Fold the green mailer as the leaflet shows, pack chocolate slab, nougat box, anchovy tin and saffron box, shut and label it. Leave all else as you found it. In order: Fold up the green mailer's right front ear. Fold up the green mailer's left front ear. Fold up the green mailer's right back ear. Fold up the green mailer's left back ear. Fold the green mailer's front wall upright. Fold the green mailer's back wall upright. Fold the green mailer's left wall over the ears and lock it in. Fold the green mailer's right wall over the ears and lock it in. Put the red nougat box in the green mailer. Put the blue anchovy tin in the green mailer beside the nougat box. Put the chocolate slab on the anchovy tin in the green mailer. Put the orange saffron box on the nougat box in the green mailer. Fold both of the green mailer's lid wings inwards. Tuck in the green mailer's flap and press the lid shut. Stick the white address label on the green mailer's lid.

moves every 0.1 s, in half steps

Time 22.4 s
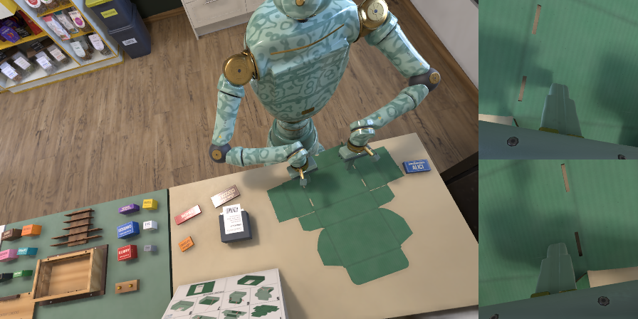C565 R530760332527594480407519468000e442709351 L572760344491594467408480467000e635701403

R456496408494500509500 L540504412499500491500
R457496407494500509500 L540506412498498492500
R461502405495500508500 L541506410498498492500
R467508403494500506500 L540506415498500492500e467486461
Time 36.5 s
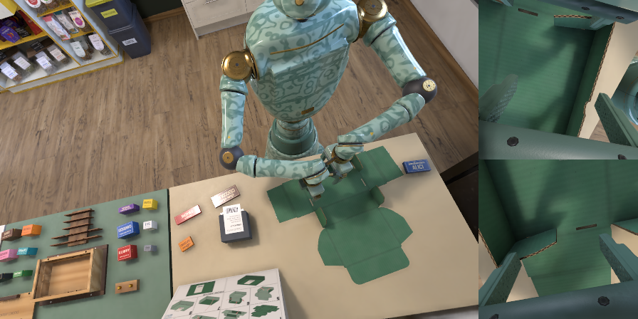C565 R528750321499600503535503406096e458694337 L547742337481598492465500594095e618685380

L475538551
L472566524
L477576497
L482574474504502502500
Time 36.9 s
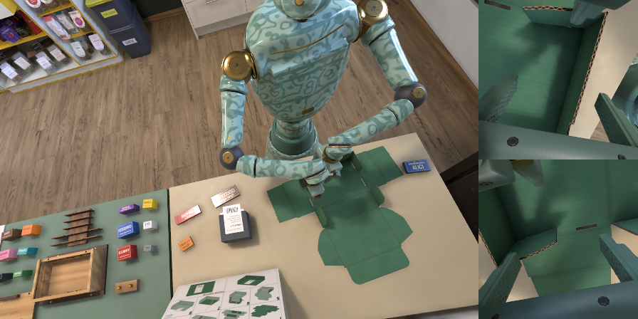C565 R528750321499600503535503406096e458694337 L542756340481598494465499594095e614692382

L487566459507502503500
L493556469
L499546487503500501500
R500512496 L502526496
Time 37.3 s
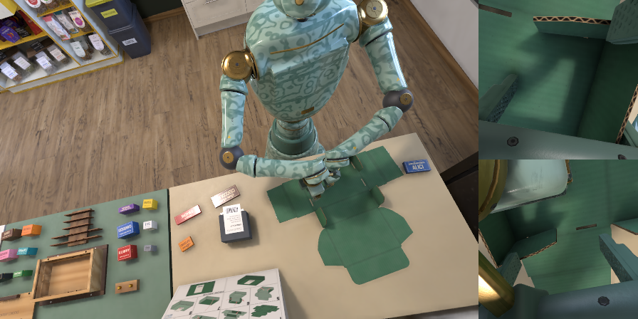C565 R528750321499600502535502406095e458694337 L540765335480598496466497594095e607698382

hold
hold
hold
R505486481495500499514
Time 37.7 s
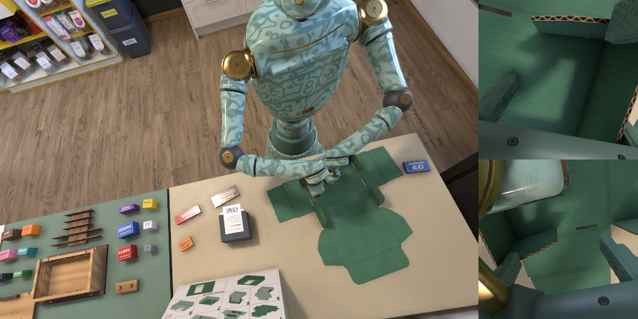C565 R528750321499600502535502406096e458694337 L540766335480598495466498594094e607698382

R510462463
R522460440
R528478422
R532490410500500500500
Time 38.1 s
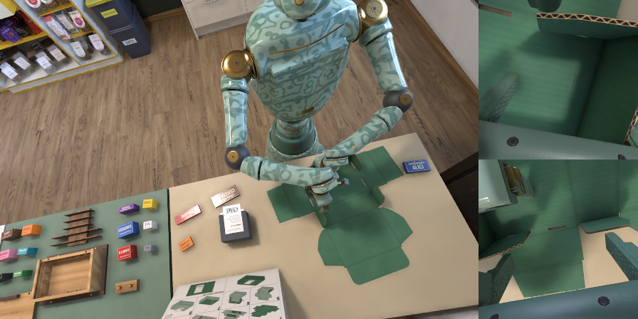C565 R532743310500600500535500406110e464690334 L540766335481598494465499594095e607698382

R530498411
R525524429
R516554450
R508572474
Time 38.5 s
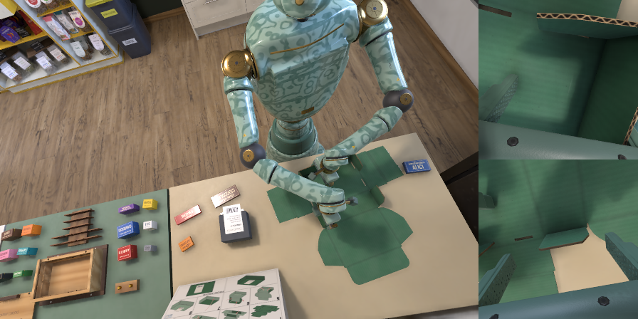C565 R538749294500600501535501406110e478690334 L540766335481598494465499594095e607698382

R500572496
R492552517
R486526532
R488496533
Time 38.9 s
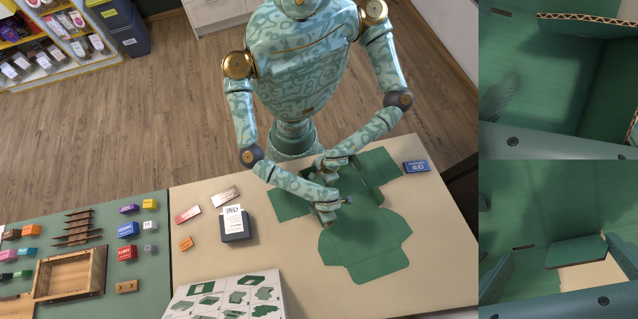C565 R537757298500600499535499406110e476695337 L540766335481598494465499594095e607698382

R489478532
R486474539509500504500
R483474545518500506500
R482480548522500505500
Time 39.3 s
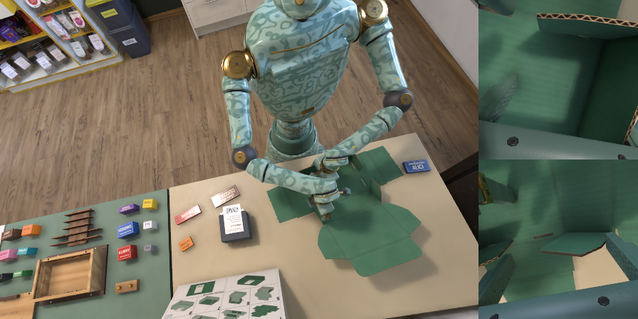C565 R534749305499600502535503406110e470693335 L540766335480598494465499594094e607698382

R484486547523500507500
R483494545520500506500
R483502545516498507500
R482508544
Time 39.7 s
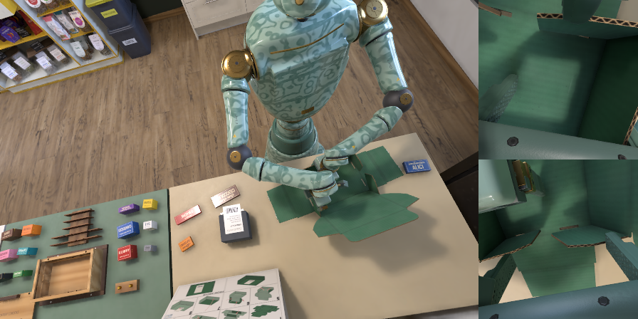C565 R531746313496599510535510407110e466691334 L540766335480598494465499594095e607698382

R484514540507500503500
R488518533503500501500
R490520530500500500491
R492522521496500498500
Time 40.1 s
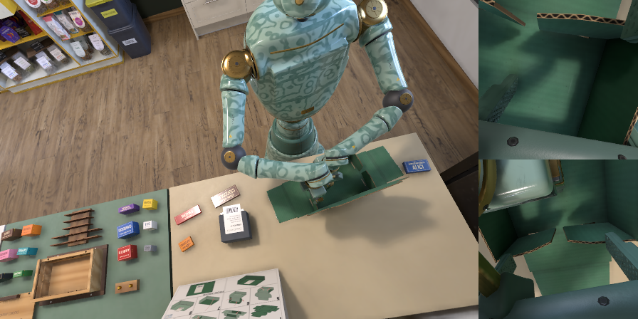C565 R528747321497600506535507406110e460692335 L540766335480598494465499594095e607698382

R494524513493498497477
R498526504493498497500
R501526497496500498468
R500522496
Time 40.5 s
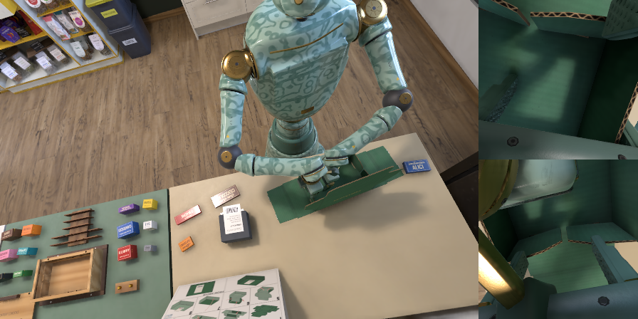C565 R528749322500600500536500407078e457694337 L540766335481598494465499594095e607698382

L501514502
L502498503
L505480509
R500520493 L512462509
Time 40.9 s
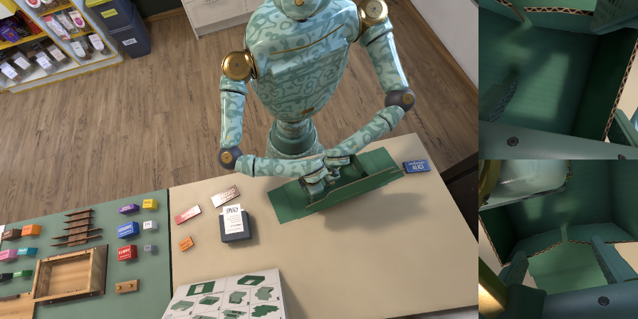C565 R528749321500600501535500406077e457694337 L541763336480598496466497594095e608698382

L518452510
L526448512
L534448514
L543448513
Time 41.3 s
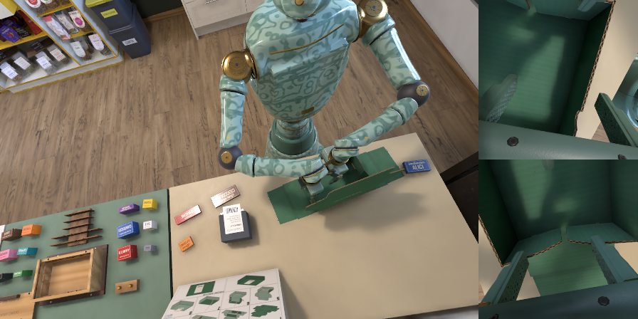C565 R528749321500600500535500406077e457694337 L547752340479598496466496594095e616692382

L549452515
L554458516
L559468516501498502500
L564480517500484500500
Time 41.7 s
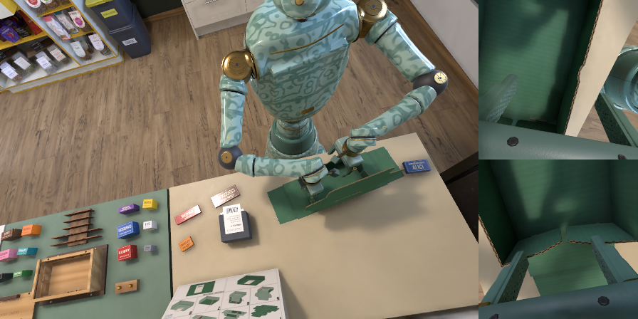C565 R528749321500600500535500406077e457694337 L557744343479598496465496594095e628686387

L569490517500470500460
L569498517500464500460
L568504515499462498460
L568506515499462498460
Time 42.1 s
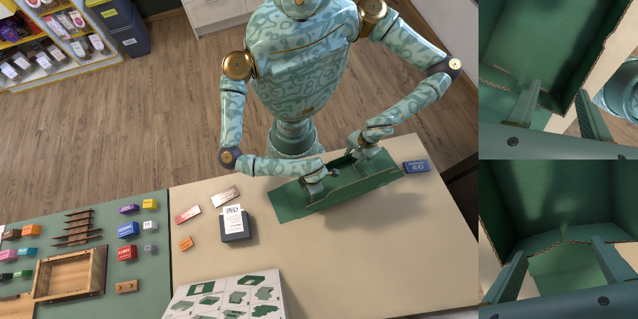C565 R528749321500600500535500406077e457694337 L574743348482598489440498580029e640683397

L569504517500462500460
L569504517500462500485
L568504515499462498500
L568504515499462498500
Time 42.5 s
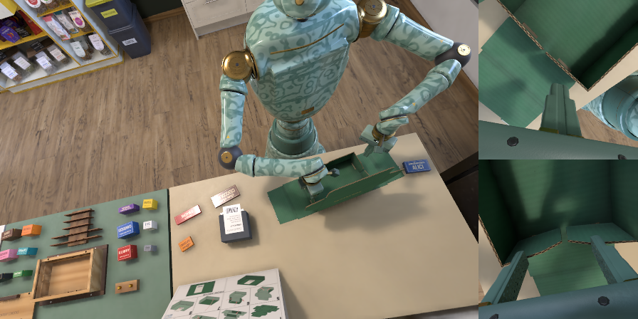C565 R528749321500600500535500406077e457694337 L589743352486598483419498559000e649682408

L568504515500462500500
L568504515500462500500
L569506517499464498500
L568506515499464498500
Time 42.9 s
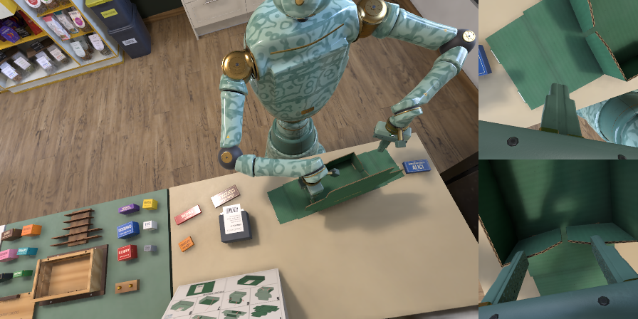C565 R528749321500600500535500406077e457694337 L604744356491597479406499535000e655680420

L567510513499462498500
L565522507499462498500
L559536501499462498500
L550548493499462498500
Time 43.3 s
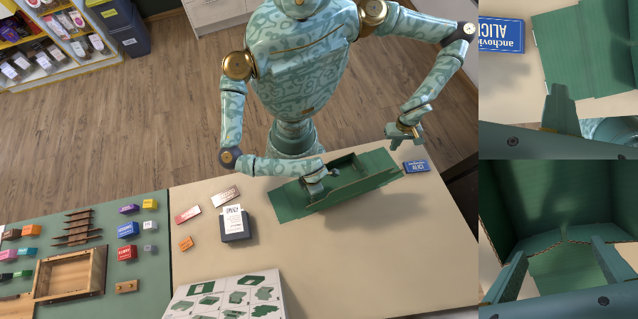C565 R528749321500600500535500406077e457694337 L616748358498597476400500510000e657679429

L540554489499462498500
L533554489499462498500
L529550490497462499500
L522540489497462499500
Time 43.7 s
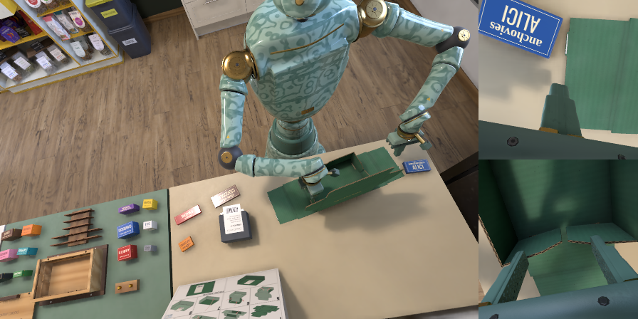C565 R528749321500600500535500406077e457694337 L624761356506597476403500477000e656684429

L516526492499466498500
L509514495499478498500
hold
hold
